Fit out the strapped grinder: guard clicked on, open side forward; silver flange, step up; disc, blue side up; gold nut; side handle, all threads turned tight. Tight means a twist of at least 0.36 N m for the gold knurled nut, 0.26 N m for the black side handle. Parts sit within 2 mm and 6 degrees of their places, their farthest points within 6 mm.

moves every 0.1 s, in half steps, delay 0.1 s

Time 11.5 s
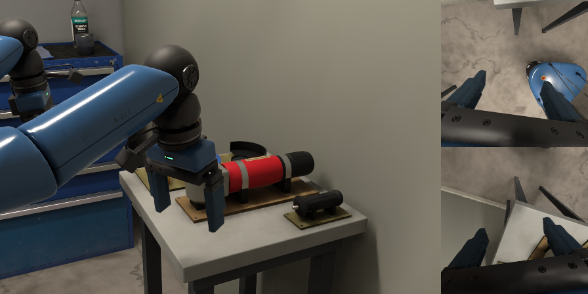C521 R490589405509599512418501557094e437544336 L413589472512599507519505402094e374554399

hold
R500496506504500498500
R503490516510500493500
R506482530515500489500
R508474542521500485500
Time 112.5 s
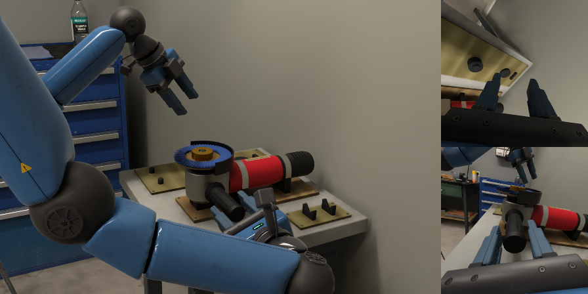C521 R506596428457500590585465540045e459564369 L484575512552582524544450575046e391570470

R500502502
hold
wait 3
R498498500500498500460
R500498500500498500460
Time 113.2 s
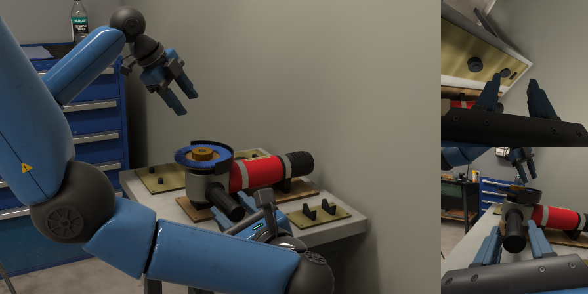C521 R506596429457500590585465541045e459564369 L484575512552582524544450575046e391570470

R500500500500500500460
hold
hold
R500498500500500500468
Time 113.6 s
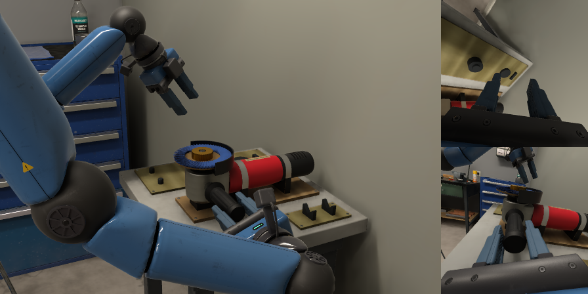C521 R506596429456500590584465541032e459564369 L484575512552582524544450575046e391570470

hold
hold
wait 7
R500498500489500523500
R500498500477500549500
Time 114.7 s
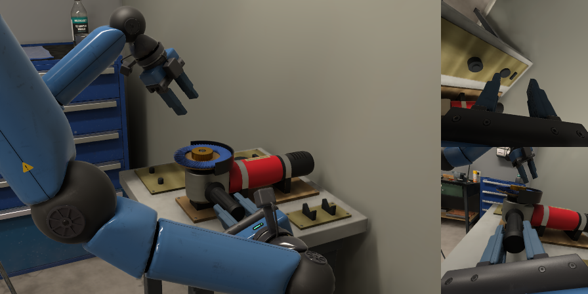C521 R506596429456500590585468542031e459564369 L484575512552582524544450575046e391570470

R500498500468500572500
R500498500460500586500
R500498500457500590500
R500498500457500592500
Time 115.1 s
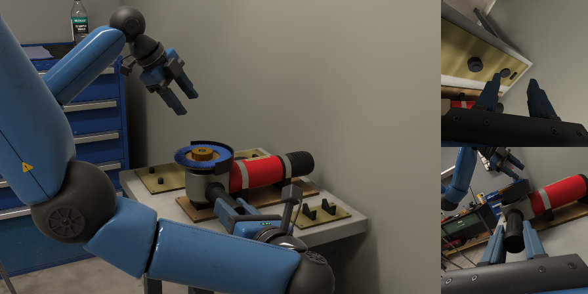C521 R506596429456500590586530542031e459563369 L484575512552582524544450575046e391570470

R502498500455500594500
R502498500455500594500
R502498500457500592500
R502498500457500590500
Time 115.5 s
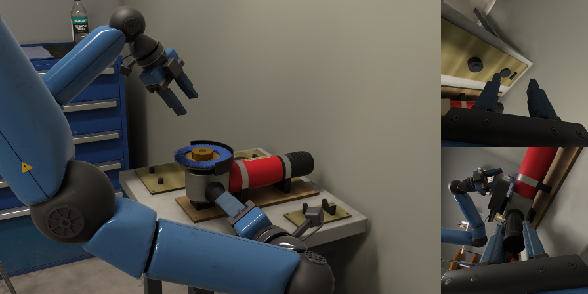C521 R506596429456500590541589520031e459564369 L484575512552582524544450575046e391570470

R502498500464500578500
R502498500473500559510
R502498500484500533508
hold
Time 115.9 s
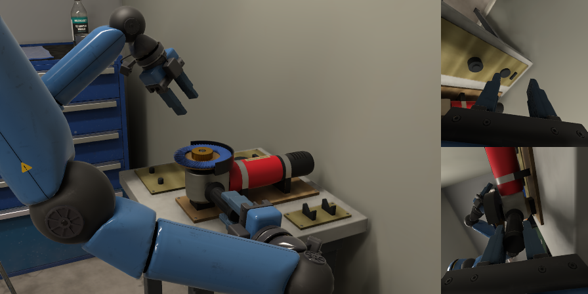C521 R506596429456500590490599495031e459564369 L484575512552582524544450575046e391570470

hold
hold
hold
R498500500502500496500
